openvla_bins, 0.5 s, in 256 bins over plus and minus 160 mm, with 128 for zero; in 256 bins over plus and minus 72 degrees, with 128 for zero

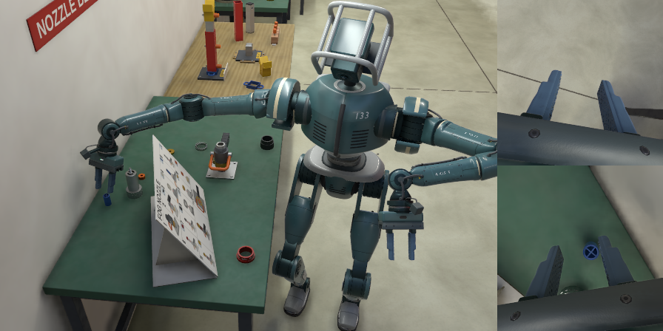R -498 76 1635, -16 94 29, -90 -26 36, 43. L 421 248 1303, 1 100 -5, -100 1 2, 44. Base. Camera 1114, -1 -80 -59

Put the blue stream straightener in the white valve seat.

126 133 137 128 128 128 99 128 128 128 128 128 128 102 128 128 128
